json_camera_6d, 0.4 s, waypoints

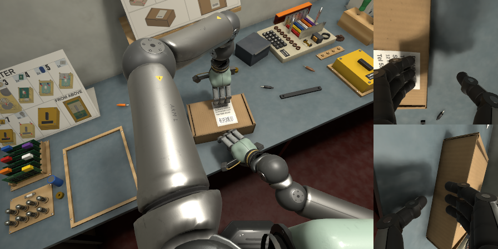R 152 70 782, -32 -21 92, -43 -84 -34, 29, tips 0 -24 145, 23 23 146, 0 23 146, -23 24 146. L 125 -128 847, 9 45 89, -17 -87 46, 69, tips 0 45 145, 23 -42 147, 0 -42 146, -23 -43 146. Base. Camera 763, -11 -51 -85
{"right": {"position": [0.152, 0.070, 0.782], "rotation": [-0.845, 0.502, -0.183, -0.425, -0.840, -0.338], "gripper": 0.029, "thumb": [0.000, -0.024, 0.145], "index": [0.023, 0.023, 0.146], "middle": [0.000, 0.023, 0.146], "ring": [-0.023, 0.024, 0.146]}, "left": {"position": [0.125, -0.128, 0.847], "rotation": [-0.981, 0.195, 0.004, -0.172, -0.873, 0.455], "gripper": 0.069, "thumb": [0.000, 0.045, 0.145], "index": [0.023, -0.042, 0.147], "middle": [0.000, -0.042, 0.146], "ring": [-0.023, -0.043, 0.146]}, "base": [0.000, 0.000, 0.000]}

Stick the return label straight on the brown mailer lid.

{"right": {"position": [0.151, 0.070, 0.782], "rotation": [-0.845, 0.502, -0.183, -0.425, -0.840, -0.338], "gripper": 0.030, "thumb": [0.000, -0.025, 0.145], "index": [0.023, 0.023, 0.146], "middle": [0.000, 0.023, 0.147], "ring": [-0.023, 0.023, 0.146]}, "left": {"position": [0.132, -0.089, 0.828], "rotation": [-0.981, 0.194, 0.003, -0.172, -0.878, 0.447], "gripper": 0.072, "thumb": [0.000, 0.045, 0.145], "index": [0.023, -0.044, 0.147], "middle": [0.000, -0.044, 0.147], "ring": [-0.023, -0.046, 0.147]}, "base": [0.000, 0.000, 0.000]}
